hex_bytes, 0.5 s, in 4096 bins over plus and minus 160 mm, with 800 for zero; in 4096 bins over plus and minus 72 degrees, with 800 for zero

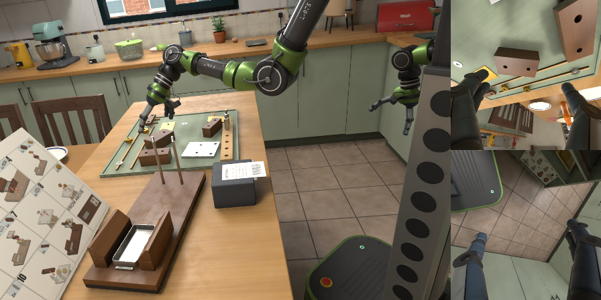R 563 530 1103, -25 91 34, -54 -42 73, 126, tips 0 -75 146, 12 74 147, -12 74 147. L -294 409 1028, -34 91 22, -56 -1 -83, 120, tips 0 69 145, 12 -68 146, -12 -67 146. Base. Camera 1386, -5 47 88, 99 11 0

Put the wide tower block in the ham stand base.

7FB8028038008008000008008008008008008008008008008507B38AA8077F88050DA800800800800800800800800800800800800
